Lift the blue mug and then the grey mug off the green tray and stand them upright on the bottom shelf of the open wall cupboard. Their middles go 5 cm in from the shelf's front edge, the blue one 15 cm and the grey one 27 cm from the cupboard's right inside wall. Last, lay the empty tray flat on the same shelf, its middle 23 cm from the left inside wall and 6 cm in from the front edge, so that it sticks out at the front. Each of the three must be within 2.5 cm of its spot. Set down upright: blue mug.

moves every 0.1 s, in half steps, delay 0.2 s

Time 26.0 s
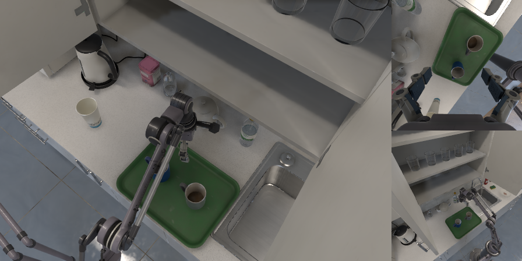C561 R498736367507600499478500402106

hold
R498502501499500498500
R494504500500500494500
R485510502498500485500
R476516504496498476500
R467522505494498469500
R463526506493498465500
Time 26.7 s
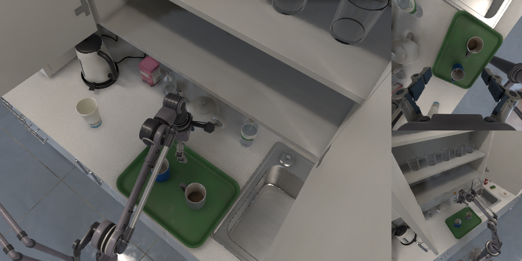C561 R495738368518598497479501402106

R460528507494498463500
R459530505495498461500
R459532505492498462500
R461534505492500462500
R460538507492500462500
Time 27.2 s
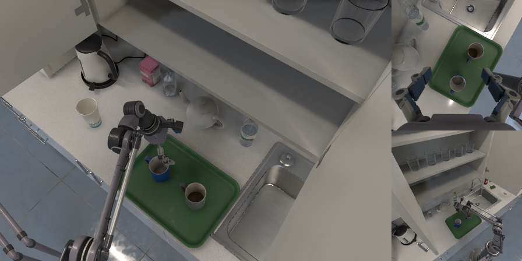C561 R484746369551586492481502402106

R459540507492498462500
R459542507492498462500
R460544507493500465500
R460546507493500465500
R459546505492500462500
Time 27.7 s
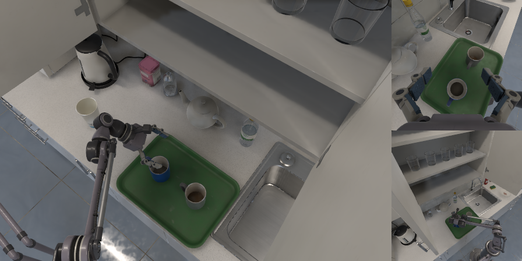C561 R473757371578561488483502401106

R459548507492500462500
R459552507492500464500
R461552505491500466500
R465546505492500469500
R472536504495500476500
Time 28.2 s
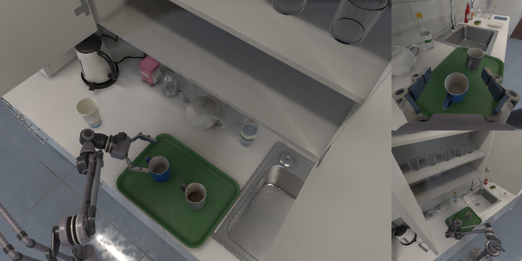C561 R462771373594529485484501401106

R482524503496500484500
R491514502
hold
R500500500500500500500
hold
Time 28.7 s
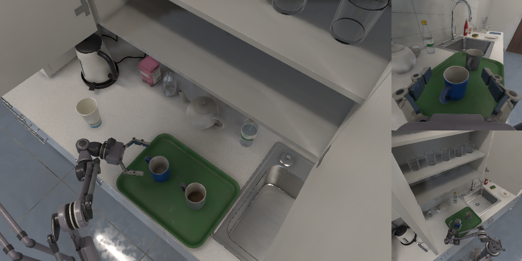C561 R457777373598515485485500401106

hold
R504506499
R511516499
R521536498499500502500
R535556495501500504495
R539568495
R538570492501500502492
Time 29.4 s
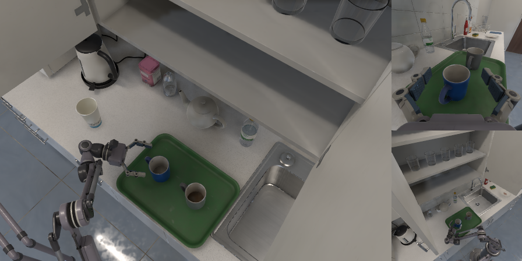C561 R461782373597516485485500401106

R529560494
R518540497
R508522500
hold
hold
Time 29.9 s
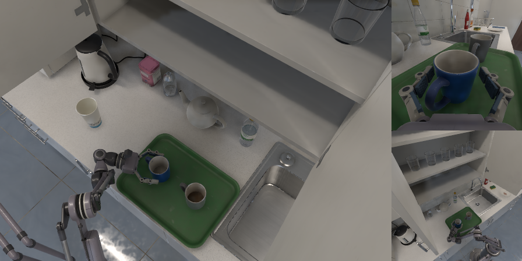C561 R469798371597518485485500401098

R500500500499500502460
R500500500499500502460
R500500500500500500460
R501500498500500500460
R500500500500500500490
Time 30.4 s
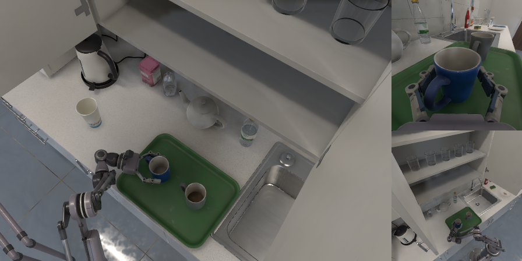C561 R469798371597519485485500401076

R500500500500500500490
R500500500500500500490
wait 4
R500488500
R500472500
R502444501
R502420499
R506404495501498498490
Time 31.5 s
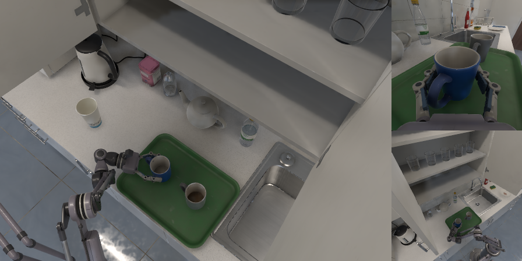C561 R469794371597519485485500401077

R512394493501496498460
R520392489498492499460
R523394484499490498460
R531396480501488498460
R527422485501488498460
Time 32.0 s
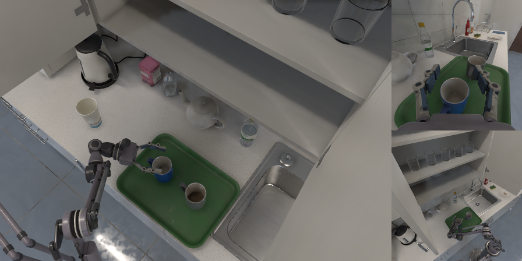C561 R472766369598519489489500401061

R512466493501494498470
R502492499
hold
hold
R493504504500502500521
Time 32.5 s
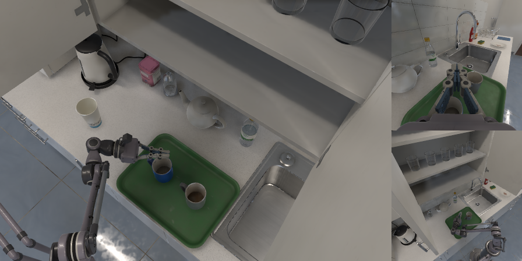C561 R476753367598518495495500400000

R481510507500504500540
R469524512501506498540
R460540516499506498540
R455560518499508498540
R455574518501510498540
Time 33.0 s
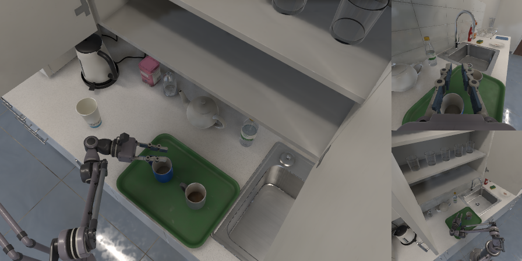C561 R471757369598517492491501400048

R463572514501508498540
R472562511500504500521
R484542506499504502500
R491526504
R495514503
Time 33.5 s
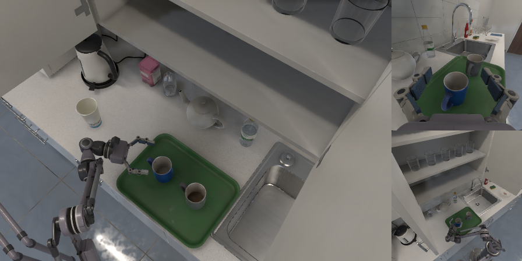C561 R461774373598515486485500401106

R498504501500500500500
hold
hold
R509508498
R518520497
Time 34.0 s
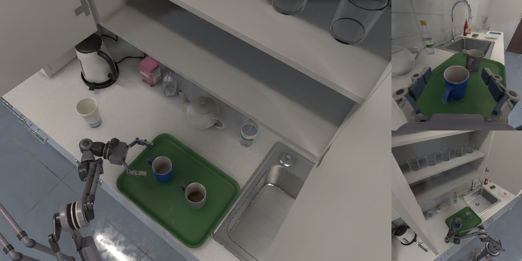C561 R460777373598516484484500401106

R533540495
R543556494500500500495
R546564492
R540564493500500500494
R526550495
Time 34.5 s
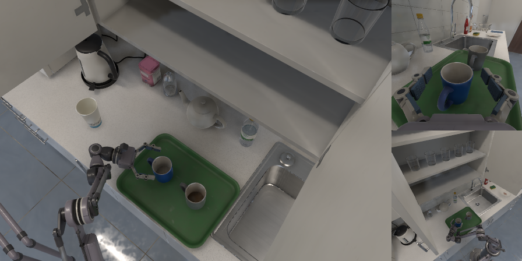C561 R469788372598515485484500401101

R515532498
R506516500
R500504500499500502500
hold
R500500500500500500460
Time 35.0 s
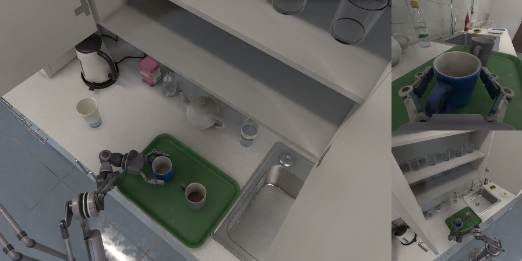C561 R473796371598515485484500401099

R500500500500500500460
R500500500500500500460
R500500500500500500460
R500500500500500500490
R500500500500500500490
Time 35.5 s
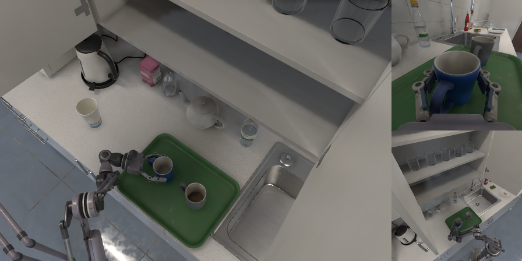C561 R473796371598515485484500401077

R500500500500500500490
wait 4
R500488500
R500472500
R501446498
R502422499
R505404497500498500500
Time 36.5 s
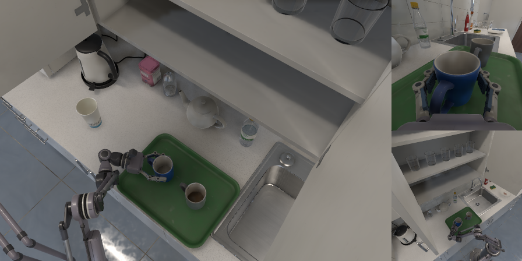C561 R473792371598516485484500401077

R510394493500494500500
R516392488501492498500
R523392486501490498500
R528394483499488498500
R531396478499486498500
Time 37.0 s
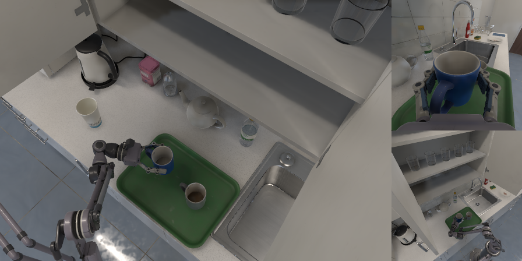C561 R476765369598517489489500401077

R536400475501484498500
R541402472501482498500
R542404470501482498500
R542404470501482498500
R542404470501480498500
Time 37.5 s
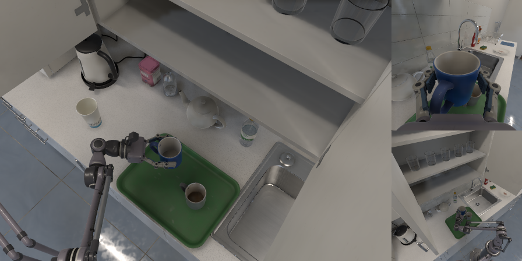C561 R487734362599516505505500400077

R542404470501480498500
R542404470499482498500
R542404470499482498500
R542402470501480498500
R542402470501480498500
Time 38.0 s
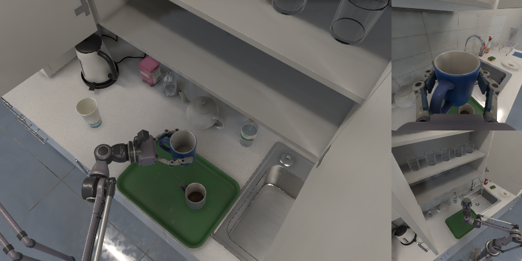C561 R498711354596516521521500402077

R542404470501482498500
R544402471501482498500
R544402471500482500500
R547404474500482500500
R555410482501482498500
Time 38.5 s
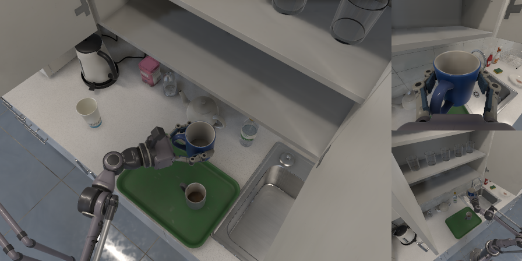C561 R510684346591516539539500408077

R565416492501482496500
R577430508501486498500
R587448523501490498500
R586468533501492498500
R573484536
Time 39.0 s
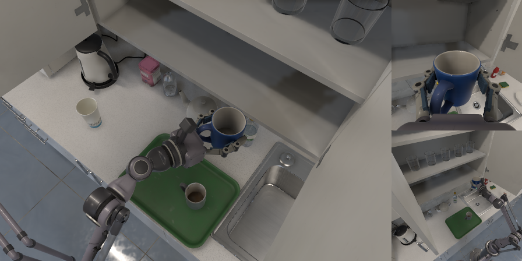C561 R528662344584517552553500415077

R552496529
R532500520
R514500510
R503500503
hold
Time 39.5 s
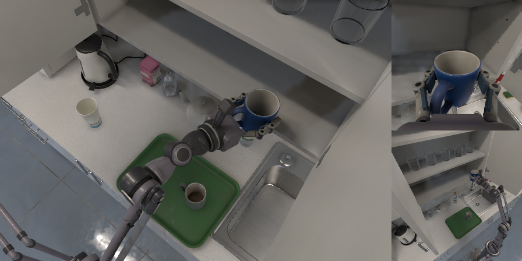C561 R543659352582516555555500417077

hold
R507502506
R519506514
R539510524
R553516534
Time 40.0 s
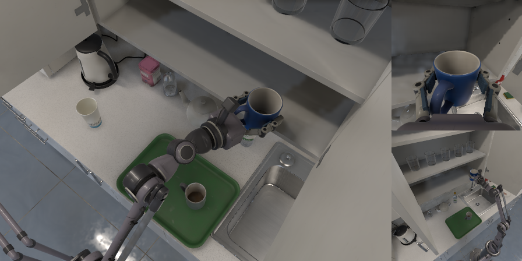C561 R545660353582516554555500417077

R558520537
R556520537
R542518527
R523516515502500501519
R509508505
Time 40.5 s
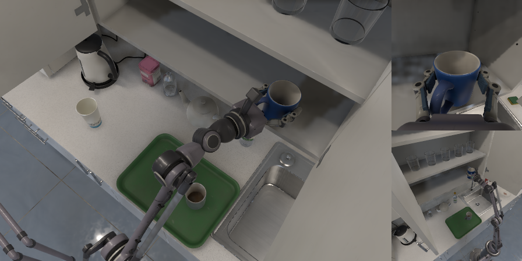C561 R559665363582516555555500417077

R503506503500500500500
hold
hold
hold
R490498493
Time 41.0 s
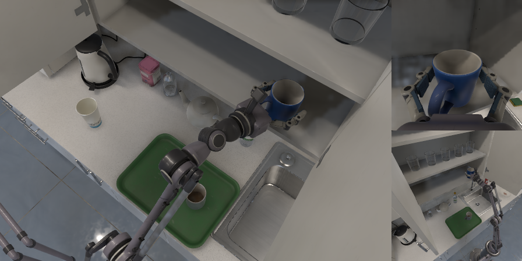C561 R560666363582515555555500417096

R477498485
R458496471
R439498460
R423504449506502508500
R418514445515506519505
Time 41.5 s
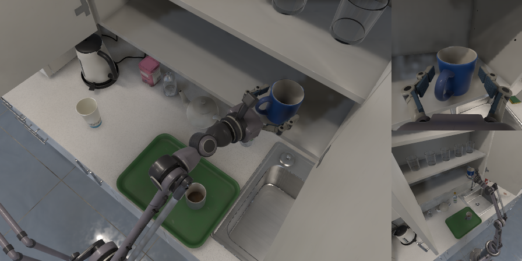C561 R551665357582515555555500417096

R434532456529514535500
R454550472542518550506
R471558483547522555500
R482560491547524555500
R488560492547526555500
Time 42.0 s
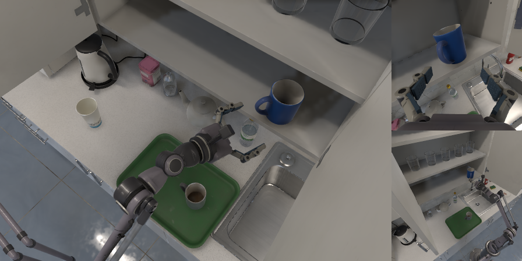C561 R536675347582528550537543417103

R486560492547526555503
R485560494545528554500
R488560492543530554500
R486556492541534553500
R488552492538536555500
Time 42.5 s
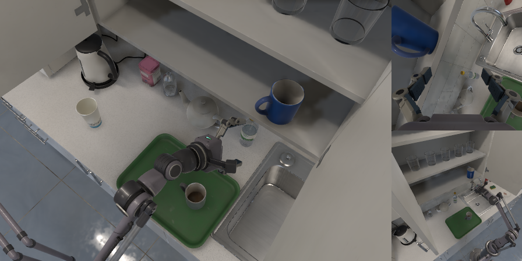C561 R532692345575547546484581443106

R487548494536538554500
R489544495535540554500
R489540495532542555500
R491536495530542554500
R491534495530544554500
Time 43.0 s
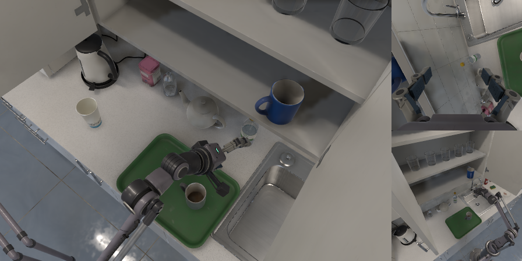C561 R528706343559570540426567493106

R491532495528544554500
R490530497528544554500
R490530497528544554500
R491530495528544556500
R491530495528544556500
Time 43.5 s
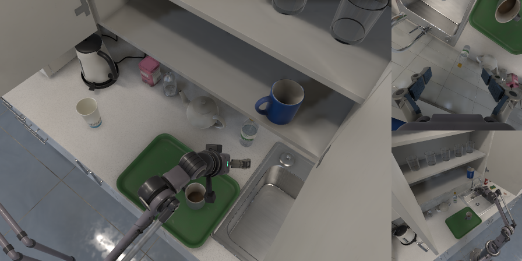C561 R526714342539583541410524537106

R490532497526544555500
R490534497526544555500
R488536497524544555500
R488538497523544557500
R487544494521544558500
